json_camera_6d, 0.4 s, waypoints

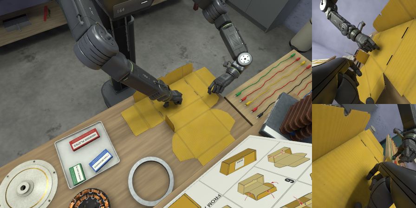R 84 -3 891, 3 60 80, 84 -45 30, 33, tips 13 8 92, 13 72 93, 5 37 62, -9 34 56, -18 33 50. L 288 -50 882, -22 83 52, 82 -13 55, 32, tips 13 -9 92, 13 -71 93, 5 -37 62, -8 -34 55, -18 -33 50. Base. Camera 778, 6 -48 -88
{"right": {"position": [0.084, -0.003, 0.891], "rotation": [-0.537, -0.665, 0.519, 0.843, -0.448, 0.299], "gripper": 0.033, "thumb": [0.013, 0.008, 0.092], "index": [0.013, 0.072, 0.093], "middle": [0.005, 0.037, 0.062], "ring": [-0.009, 0.034, 0.056], "little": [-0.018, 0.033, 0.050]}, "left": {"position": [0.288, -0.050, 0.882], "rotation": [-0.522, -0.549, 0.652, 0.824, -0.127, 0.553], "gripper": 0.032, "thumb": [0.013, -0.009, 0.092], "index": [0.013, -0.071, 0.093], "middle": [0.005, -0.037, 0.062], "ring": [-0.008, -0.034, 0.055], "little": [-0.018, -0.033, 0.050]}, "base": [0.000, 0.000, 0.000]}

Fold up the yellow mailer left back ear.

{"right": {"position": [0.082, 0.002, 0.902], "rotation": [-0.537, -0.667, 0.516, 0.843, -0.444, 0.303], "gripper": 0.030, "thumb": [0.017, 0.012, 0.094], "index": [0.013, 0.075, 0.095], "middle": [0.005, 0.037, 0.062], "ring": [-0.009, 0.034, 0.056], "little": [-0.018, 0.033, 0.050]}, "left": {"position": [0.270, -0.030, 0.887], "rotation": [-0.549, -0.537, 0.641, 0.811, -0.158, 0.563], "gripper": 0.034, "thumb": [0.013, -0.008, 0.092], "index": [0.013, -0.071, 0.093], "middle": [0.005, -0.037, 0.062], "ring": [-0.008, -0.034, 0.056], "little": [-0.018, -0.033, 0.050]}, "base": [0.000, 0.000, 0.000]}
